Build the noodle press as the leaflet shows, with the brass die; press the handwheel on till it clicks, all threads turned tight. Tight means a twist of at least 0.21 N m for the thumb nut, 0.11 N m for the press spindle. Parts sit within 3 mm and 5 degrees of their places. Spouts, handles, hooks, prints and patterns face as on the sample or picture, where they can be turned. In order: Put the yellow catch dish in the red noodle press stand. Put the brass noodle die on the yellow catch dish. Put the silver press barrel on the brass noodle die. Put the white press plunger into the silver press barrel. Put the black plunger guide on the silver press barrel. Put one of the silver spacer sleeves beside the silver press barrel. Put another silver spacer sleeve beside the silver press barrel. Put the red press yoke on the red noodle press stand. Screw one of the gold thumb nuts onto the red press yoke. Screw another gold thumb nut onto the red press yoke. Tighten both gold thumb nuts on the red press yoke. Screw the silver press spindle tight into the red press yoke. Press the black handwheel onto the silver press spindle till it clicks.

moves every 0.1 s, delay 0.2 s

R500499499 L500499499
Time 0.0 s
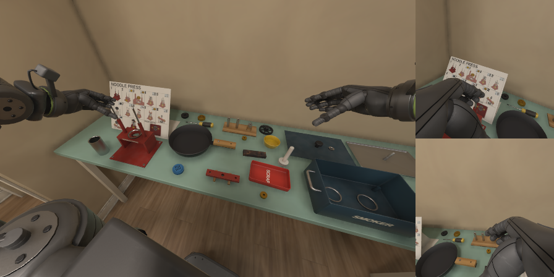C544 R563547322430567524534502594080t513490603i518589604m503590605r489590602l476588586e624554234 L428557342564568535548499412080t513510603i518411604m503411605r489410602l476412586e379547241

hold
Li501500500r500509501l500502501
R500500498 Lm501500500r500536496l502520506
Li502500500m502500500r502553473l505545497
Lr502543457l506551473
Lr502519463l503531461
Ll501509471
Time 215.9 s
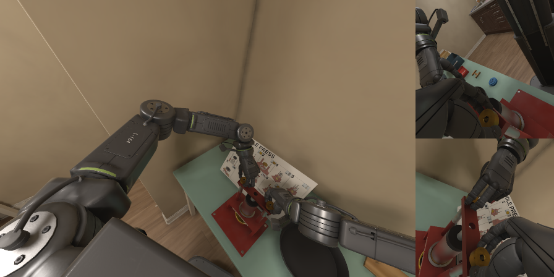C544 R556629297499600500495500600025t513520605i520557605m505558605r492535547l482535543e621570236 L536630322500600500462500592024t516479604i521443606m505442606r492464547l482465542e462562332

R499499498500448501500 L498499499500448500500
R499498499501449501500e501472505 L498499498500448499500e484464500
R500498500501451501500e497465519 L499499498500450499500e498455498
R500498502502457501500e496478519 L499498499500456499500t500499500e512448495
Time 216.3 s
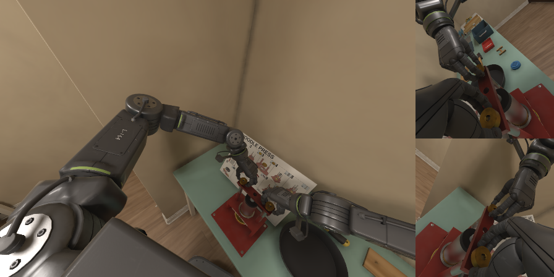C544 R555631297500600499445501583029t513518605i520560605m505560605r492535547l482535543e623562233 L536631322498600500420498561028t515481604i520441606m505440606r492464547l482465542e453558333

R501497503502463501500e495492514 L499497498499463499500e516457494
R500498501501468501500r500500501l500500501 L499498496499468499500
R499498499501469501500l500499502 L499498496499470499500
R498498499501463500500r500500502 L499499497500464499500
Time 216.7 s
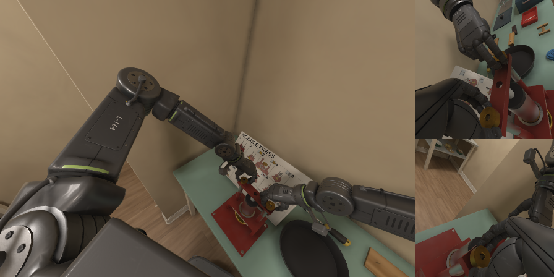C544 R556629298500600500413500549030t513518605i520560606m505560605r492535547l482535543e622553238 L536629323498600501401498517027t515481604i520441606m505440606r492464547l482465542e455541332

R497499499500456500500 L499499500501455499500
R497499499500449500500m500499500e486513530 L500498502501448499500e492544502
R498499499500447501500 L500497503502446498500m500501499
R498499499500453501500e483504532 L500498502502452498500m500502499
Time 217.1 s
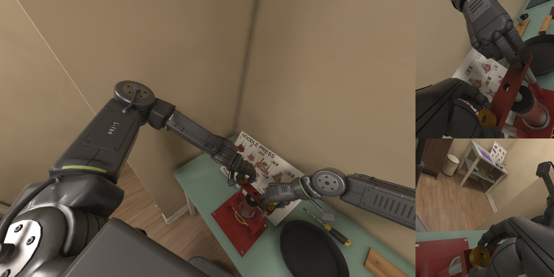C544 R556629297500600500400500509030t513518605i520560606m505560605r492535549l482534545e620557242 L536629321498600499403497476028t515480604i520442606m505438606r492464547l482465542e450549333

R498499499500462501500t500501500r500500501l500500501 L500498501501462498500e518512500
R499499499500476500500 L500499500501475499500
R499499499r500500502l501499503
Rr500500503l501499503
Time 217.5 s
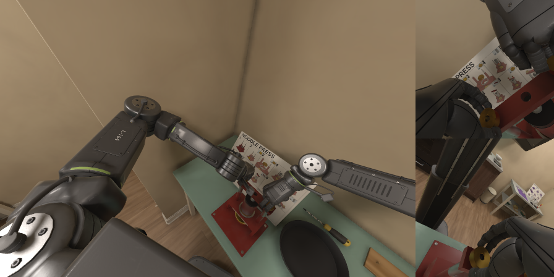C544 R555629297499600500408499460029t513518605i520560605m505559605r492535550l482534545e615560251 L536629322500600499427499432027t515481604i520441606m505440605r492464547l482465542e452559333

Rl500499503 Lt500499499
Lt500498499
Rr500500502 L499499499
Rt500506500i500494500m500495500r500499502l501500501 Lt497501501i500506500m500505500r500502509l501502508
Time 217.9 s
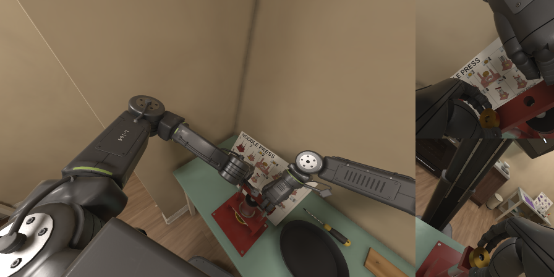C544 R556629297499600500411499454029t513518605i520560605m505559605r492535553l482533549e614560254 L537629322500600500432500426027t515481604i520441606m505440605r492464547l482465542e455559333

Rr500499502
R499500499500502500500t500503500i499499500m500495500 L499500499500502500500t498501500i500501499m500505500
R499500499500503500500t500506498i499497499m500498499e501496499 L499500498500503500500t500495499i499504499m500502499r500500502l500500501
R500500499500509500500t501513497i499493498m500495498r500500498l500500498 L499500498500509500500t501488498i499507498m500504498r500500498l500500498
R500500499500518500500t501518494i499490497m500493496 L499499498500519500500t501483496i499511498m500507497
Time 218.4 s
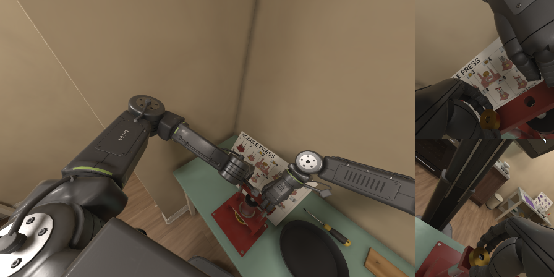C544 R555629297499600500411499454025t513520605i521558606m505557606r492534555l482533550e614560254 L537629322500600500432500427026t513482605i520443606m505443606r492466555l482467550e455559333

R499500499500531500500r500500497 L499499499500531500500t500489498i499508498m500505498r500500497l501500498e486487500
R499500498500543500500t502517495i498490497m499491497l501500498 L499500499499543500500l501500498
R500499498500550500500m499492498r500500498e516490469 L498500498499550500500r500500498e494467499
R500499499500552500500r500500498l501500498 L498500498499553500500t501488497i498508498m500506498r500500498l500500498e505460498
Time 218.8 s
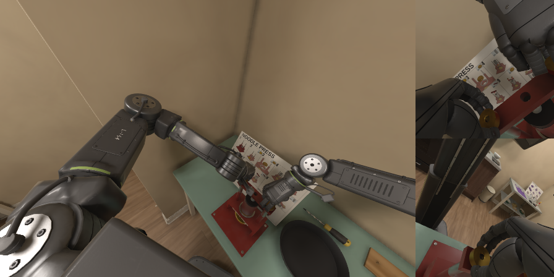C544 R556629297500600500405499470023t512522604i521557605m506557605r492534553l482533548e616559250 L537629322499600500420499440023t513479604i521444606m505443605r492466553l482467548e452557333

R500499499500551500500 L498500498499551499500t502486496i498509497m500508497r500500498l500500498e519453496
R499499499501545501500t503517495r500500498l500500498 L499499500500544498500i498510497m500509497r500500498e521463496
R499499499501538501500e503485490 L500498502500536498500i499510497m500510497r500500498l500500498
R498499498501533501500r500500498e504499489 L501498502501531498500r500499498l500499498
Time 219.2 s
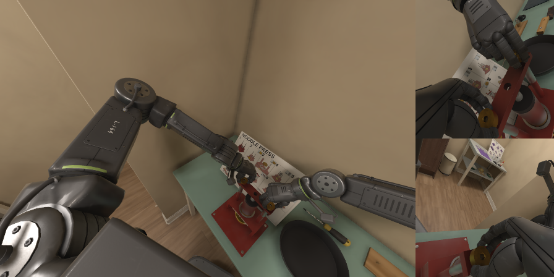C544 R556629297501600499403501526022t512522604i520558605m505557605r492533551l483533546e620554241 L536630321497600499400497493023t511478604i520444606m505442605r492467551l482467546e452546333

R498499499500532501500e506515485 L500499501500533499500
R498500499499540500500 L499499501499541499500
R499500499500549500500 L499498500498550499500t497486496m500507498r500499499l500499499
R499499500500556500500m501491497r499501499l500501499 L499498500498556499500
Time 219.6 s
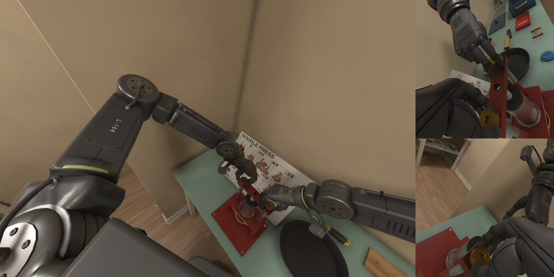C544 R556630297500600500422500562022t512522604i520557605m504557605r492533549l483533544e622553238 L537630322498600501405498532022t516479604i521445605m505444605r492466548l482466543e452547333

R500499501502558500500 L499498499498557499500t495486496e530530497
R500499501502551500500 L499498499498550499500
R500499500502540500500 L499498499498539499500t495487496r499499499e533505497
R500499500501525500500 L500499499499525499500
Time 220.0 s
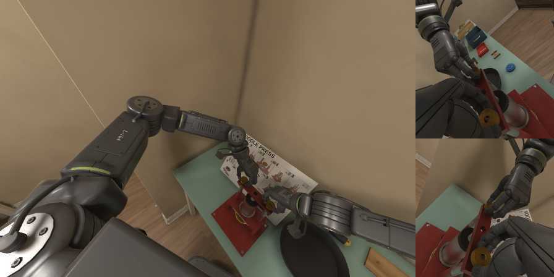C544 R555629297499600498467502594022t511522604i520557605m505558605r492534548l482534544e623563234 L536629322499600501437499578022t516479604i521444605m505444605r492465547l482465543e456560333

Rt505517496r500501499l500501499
R499499500
hold
hold
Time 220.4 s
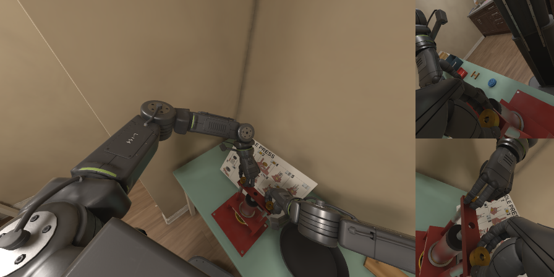C544 R556629297499600500501500600023t512522604i520557605m506557605r491534548l482534543e621569237 L536630322500600499468501595022t515479604i521445605m505444605r491464547l482465542e463562332

Rt503517495i498491498r500501500 L500498499500499501500t496486497i498508498m500506498
R499499499501495499500t501508498i499496499m500496499 L500498500500495501500t498493499i499504499m500503499
R499499499501488499500t500499500i501500500m500501500r500499500 L500498500500488500500t501500500i501500500m500500501
R499499499500474499500i500501500r500499500 L501499500500474500500t500501500i500499500m500499500
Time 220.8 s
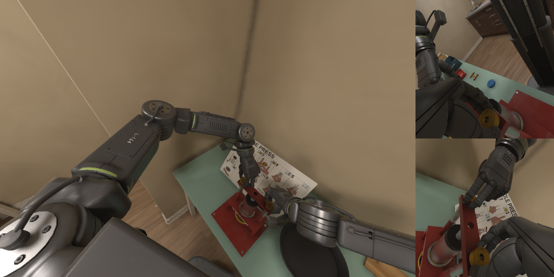C544 R556629298499600500502500600023t513521605i520557605m506557605r492535547l482535543e620570237 L536630322500600499468500595023t514479604i520445605m505443605r491464547l482465542e463562332

R499500499500461500500t500499500i500502500m500502500 L500499499500461500500t500502500i500499500m500499500e474490503
R499500499500452500500t500498500i500502500m500502500e507471491 L499499499500452500500i499499499m500499499
R499499499500448501500i500502500 L498498499500448500500
R500498499501448501500 L499498499500448500500
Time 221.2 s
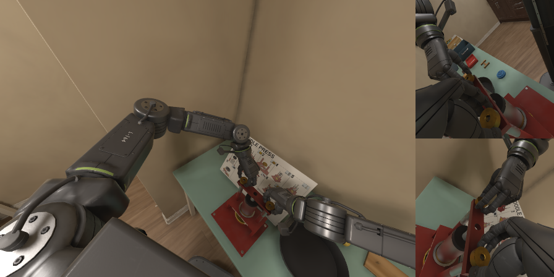C544 R555630297500600499472501596027t513519605i521559605m505559606r492535547l482535542e622566234 L537629322499600500442499581027t515481604i521442606m505442606r491464547l482465542e458561333

R500498501501451501500 L499499499500450499500t500499500e494460499
R501497502502457501500i500499500e494477518 L499499498500455499500i500501500e510452496
R501497503502463500500m500499499 L499498497499462498500e511463496
R500498501502466501500r500500501l500500501e497510508 L499498495498467499500i499502500e497493499
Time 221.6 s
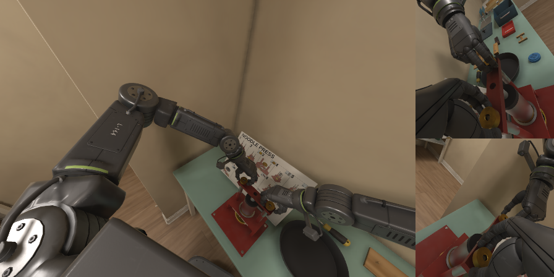C544 R555630297500600498424501565030t513518605i521560605m505561606r492535547l482535542e622555236 L537630323498600501407498536028t515481604i521441605m505441605r491464547l482465542e452551333

R499498500501465501500r500500503l500499503 L500498496499467499500i499503500e483527502
R498499499500459501500 L500499498500460499500e477546503
R497499499500453500500l500500501 L499498502501452499500i500501500
R497499498500448501500 L499498503502446498500i500499500e498539500
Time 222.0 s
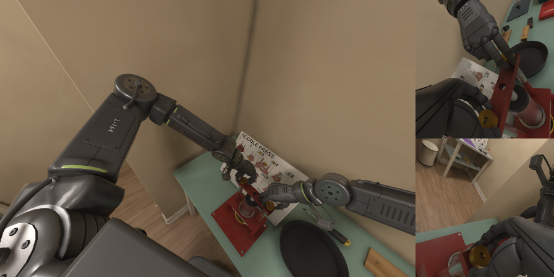C544 R556629298500600500405500531030t513518605i521560606m505560605r492534549l482534544e621554240 L536630321498600499400498499026t515481604i520443605m505441605r491464547l482465542e451545333

R498499499501448501500 L500497502502447498500
R498499499500455501500l501499500e483504532 L500498501502454498500e517517500
R499499499500466500500r500500502l500500501 L500498500501465499500i500501500m500502500
R499499499500479500500l500500501 L499499500501479499500
